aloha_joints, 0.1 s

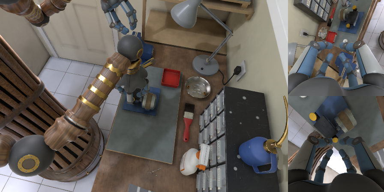R joints -22 58 -62 81 52 -108 151, 479 341 192, 0 0 -100, 45 -89 0, 39, tips 0 -30 179, 28 0 179, 0 29 179, -28 0 179. L joints -24 -43 98 140 87 -89 58, 293 576 306, 71 -12 -69, -19 -98 -2, 38, tips 0 30 179, 28 0 179, 0 -28 179, -28 0 178. Torso joints 492. Camera 722 25 876, -24 43 -87, 83 55 4
[-0.421, -0.747, 1.702, 2.440, 1.511, -1.559, 1.006, 0.20, 0.000, 0.030, 0.179, 0.028, 0.000, 0.179, 0.000, -0.028, 0.179, -0.028, 0.000, 0.178, -0.381, 1.017, -1.077, 1.409, 0.902, -1.886, 2.638, 0.20, 0.000, -0.030, 0.179, 0.028, 0.000, 0.179, 0.000, 0.029, 0.179, -0.028, 0.000, 0.179, 0.492]

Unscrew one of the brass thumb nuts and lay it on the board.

[-0.420, -0.748, 1.703, 2.439, 1.512, -1.559, 1.006, 0.20, 0.000, 0.029, 0.179, 0.030, 0.000, 0.179, 0.000, -0.030, 0.179, -0.030, 0.000, 0.179, -0.382, 1.013, -1.077, 1.407, 0.898, -1.884, 2.646, 0.21, 0.000, -0.030, 0.179, 0.029, 0.000, 0.179, 0.000, 0.029, 0.179, -0.029, 0.000, 0.179, 0.492]
